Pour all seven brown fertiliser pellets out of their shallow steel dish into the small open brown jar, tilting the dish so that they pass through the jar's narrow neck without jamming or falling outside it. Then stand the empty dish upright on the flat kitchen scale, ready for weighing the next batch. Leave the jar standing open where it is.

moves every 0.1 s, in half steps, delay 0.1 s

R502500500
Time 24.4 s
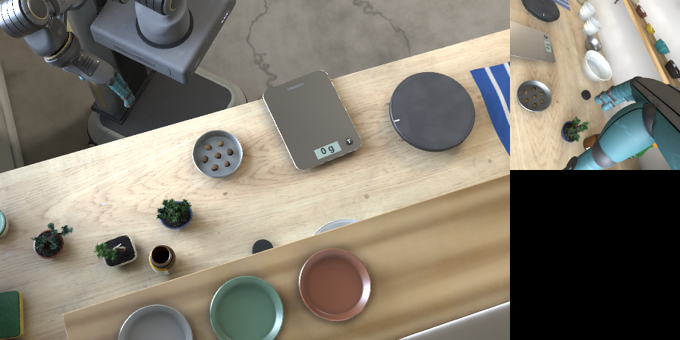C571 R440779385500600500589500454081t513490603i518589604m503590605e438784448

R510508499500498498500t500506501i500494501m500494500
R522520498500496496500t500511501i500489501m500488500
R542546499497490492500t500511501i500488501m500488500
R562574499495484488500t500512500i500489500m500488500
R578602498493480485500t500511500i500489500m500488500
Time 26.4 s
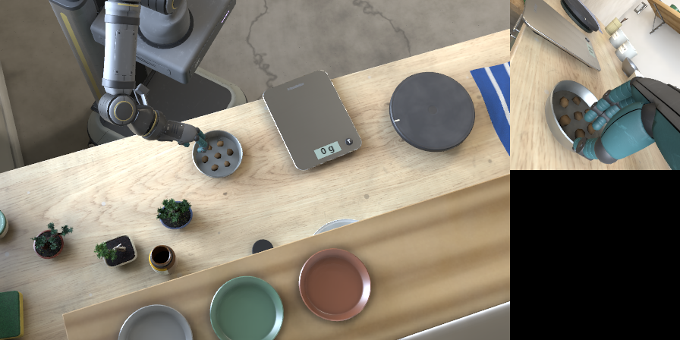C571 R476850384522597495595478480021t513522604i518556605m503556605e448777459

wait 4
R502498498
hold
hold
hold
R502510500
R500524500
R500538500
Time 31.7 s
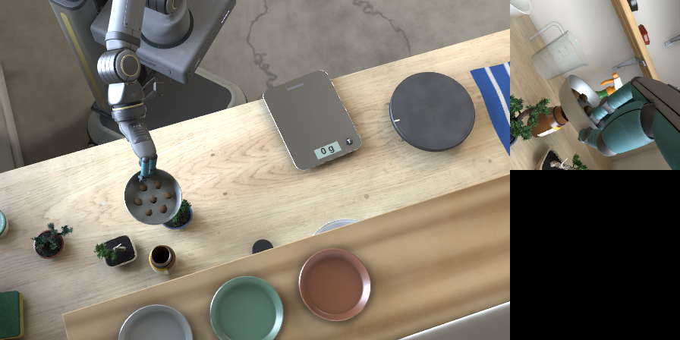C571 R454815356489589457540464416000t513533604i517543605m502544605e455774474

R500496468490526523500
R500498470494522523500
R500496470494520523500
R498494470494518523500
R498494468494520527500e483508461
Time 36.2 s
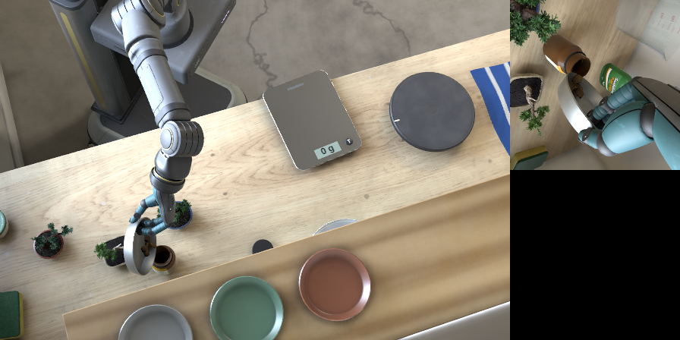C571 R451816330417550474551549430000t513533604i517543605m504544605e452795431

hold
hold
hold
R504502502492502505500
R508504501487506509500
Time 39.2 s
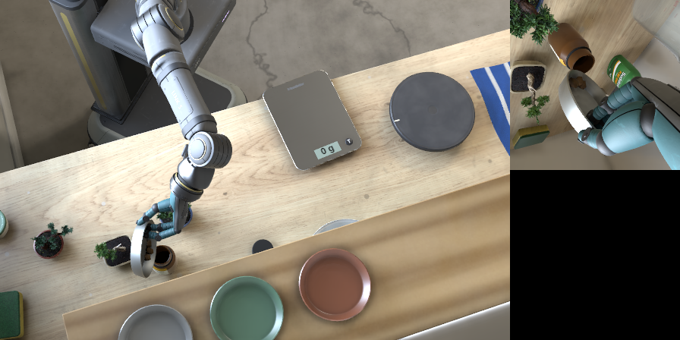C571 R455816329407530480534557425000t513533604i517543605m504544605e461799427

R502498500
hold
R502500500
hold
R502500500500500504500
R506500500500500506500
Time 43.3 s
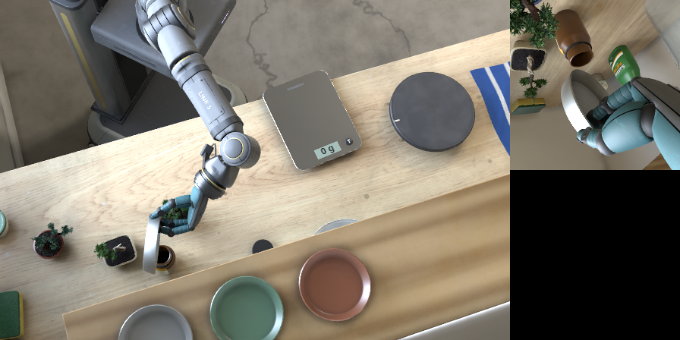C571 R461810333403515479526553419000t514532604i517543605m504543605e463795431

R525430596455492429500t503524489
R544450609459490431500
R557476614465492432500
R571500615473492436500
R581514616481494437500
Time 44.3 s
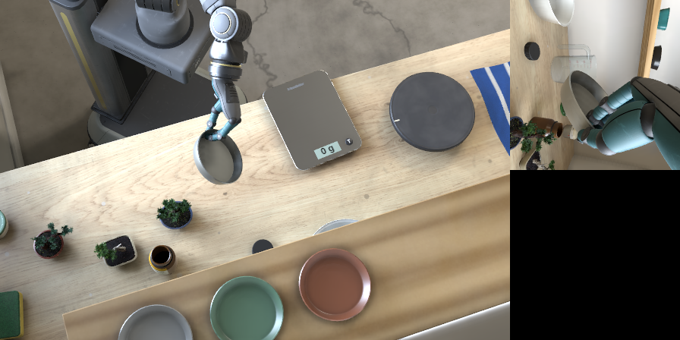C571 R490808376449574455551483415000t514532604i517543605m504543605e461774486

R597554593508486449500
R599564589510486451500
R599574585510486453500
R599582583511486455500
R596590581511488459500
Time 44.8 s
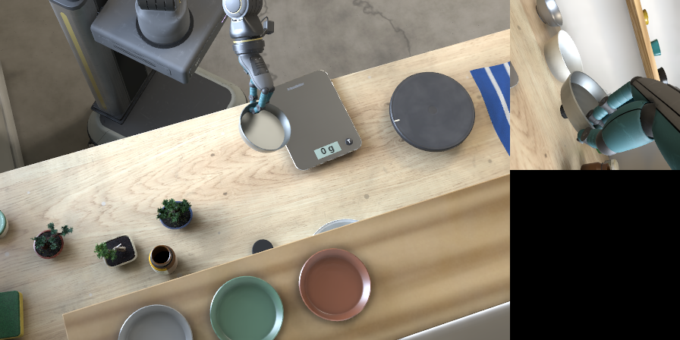C571 R512821396484588456550469419000t514532604i517543605m504543605e461778501

R594596581511490465500
R588598578512494469500
R575594568512496475500
R561586558511498481500
R543566541509498487500
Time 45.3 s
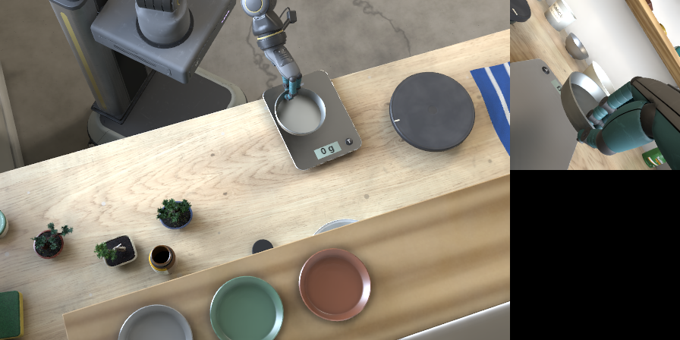C571 R532842413508592463546463419000t514532604i517543605m504543605e467782509

R528544526505500492500
R515522513
hold
R502502500
hold
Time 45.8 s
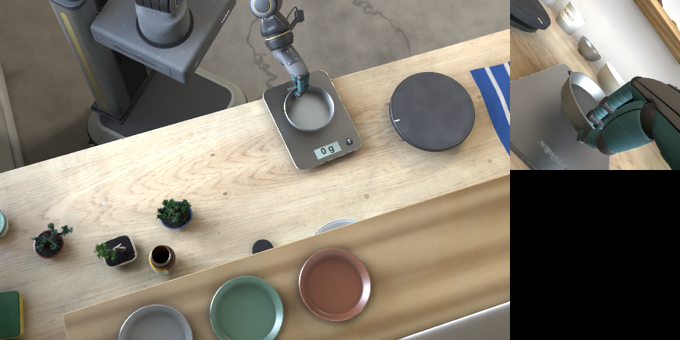C571 R537849418513593465544463418000t514532604i517543605m504543605e473785512

hold
R502506498
R502514500502500498500t502524489i499484492
R504522500
R502524500
R504522500
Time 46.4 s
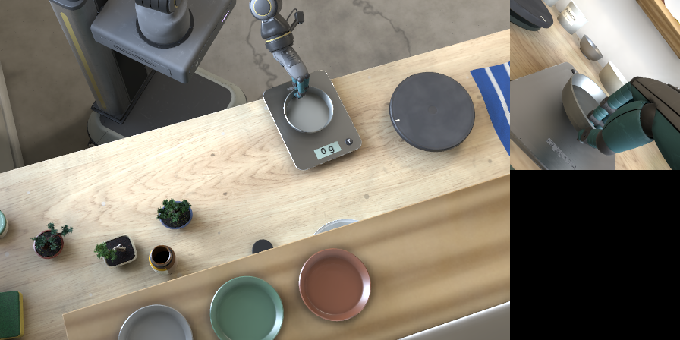C571 R537852418514593466544464418000t513532604i516543605m504542605e474786512

R502514500
R502508500
hold
Ri500483491m500490494
hold
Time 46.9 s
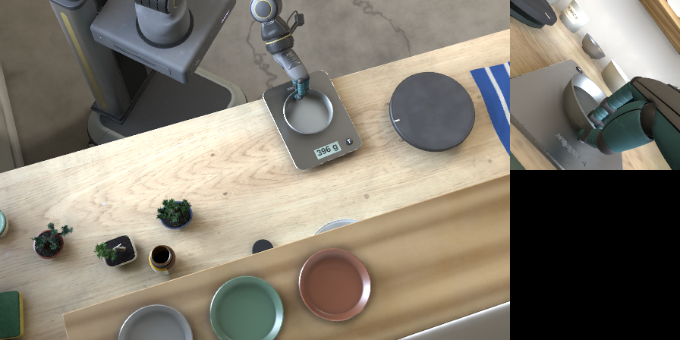C571 R537854419514593466544463418000t513533604i516544605m504543605e476787513

hold
R500500498m498488492
hold
hold
Rm501491495
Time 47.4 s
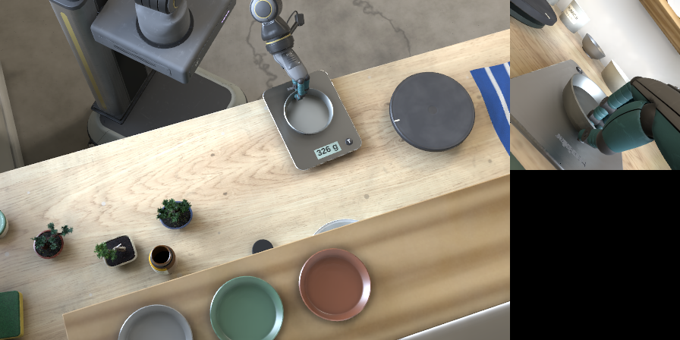C571 R537854419514593466544464418000t513533604i517543605m503542604e476787513

hold
hold
Rm500489494
hold
Rt501517493i500488495m500492496
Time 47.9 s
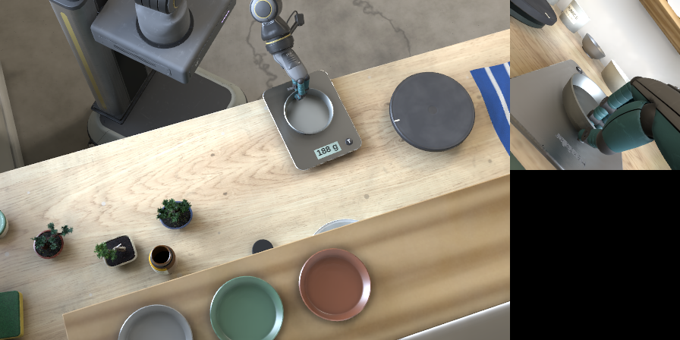C571 R537854419514593466544464418000t513533604i517543605m503542604e476787513

Rt500505499i500496499m503498499
Rt500499500i499500500m503501500
Rt500499500i499501500m502501500
Rt500498499i499501499m501502499
Rt500497500i500502499m501502499
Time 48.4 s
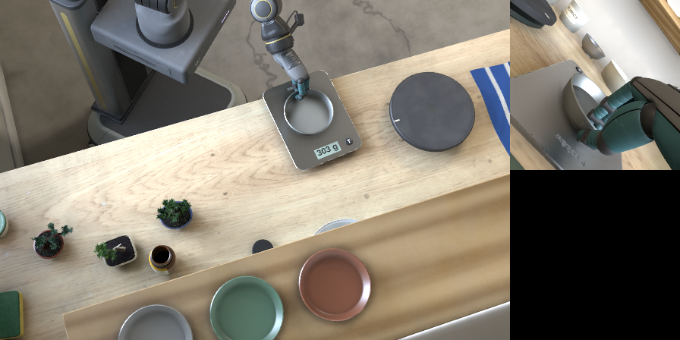C571 R537854419514593466544464418001t513532604i517546606m505545605e476787513

Rt500493500i500507499m501507499
Rt499488500i500511499m500511500
Rt499487501i501509500m500509501
Rt499487501i501505501m498504501
Rt499488502
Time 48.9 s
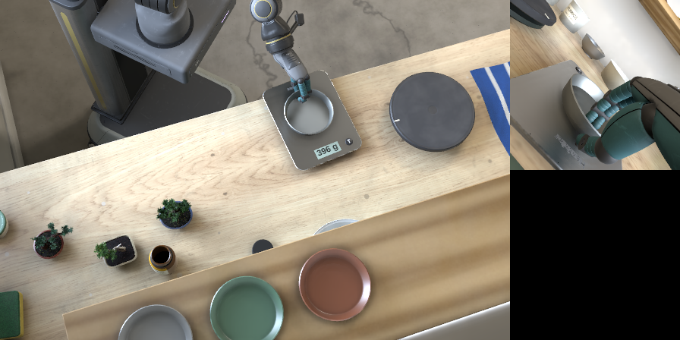C571 R537854419514593466544463418017t513526603i517556605m506556605e476787513

Rt499488502m498500500
Rt499488502i500499500e498496494
Rt500488502
Re495492490
Rt500488502
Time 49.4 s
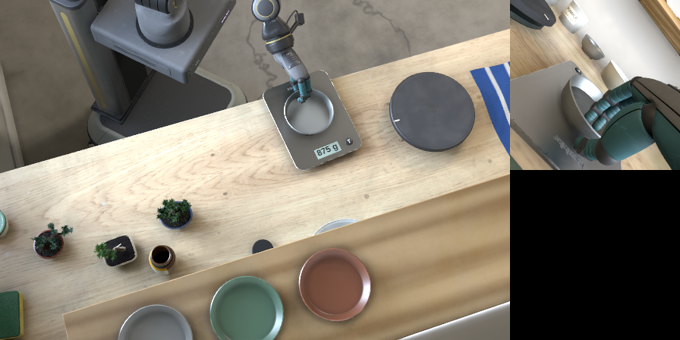C571 R538853418514593466544463418020t513523603i518556605m503556605e475786512

R500492500e485486485
R500474500t500487502e468478480
R498434502500500498500e431464467
R488394505t500500501
R473378514t500508499
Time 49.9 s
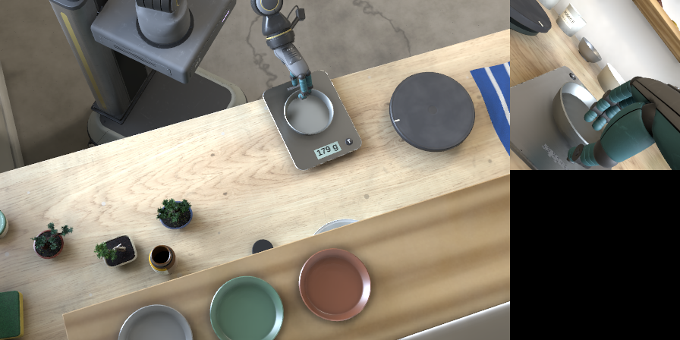C571 R538847419514593466544463418032t513512605i518556605m503556605e469782508

R460382523t500510499
R458406527e406502501
R466432523e430506503
R477462514t500502500
hold
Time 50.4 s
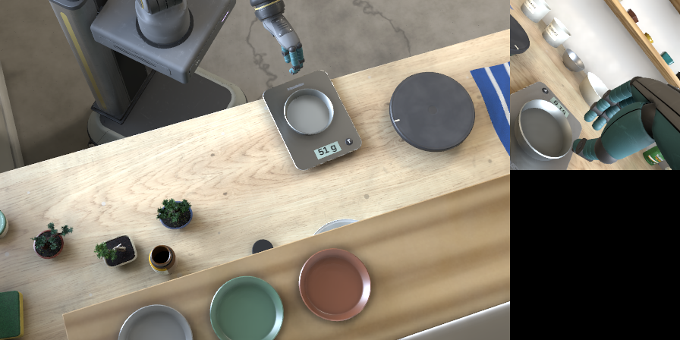C571 R530826424515593466544463418022t513521605i518556605m503556605e447779505

hold
hold
hold
hold
hold
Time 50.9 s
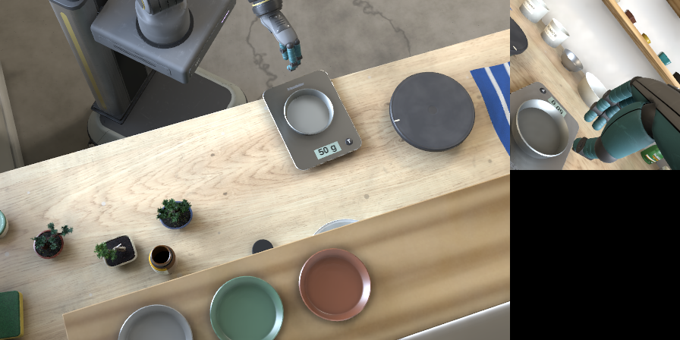C571 R529824424514593466544463418021t513522605i518556605m503556605e445780505

hold
hold
hold
hold
hold
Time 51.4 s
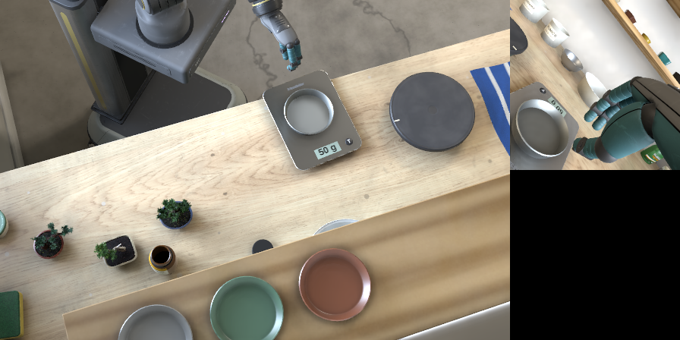C571 R529824424514593466544463418021t513522605i518556605m503556605e445780505

done
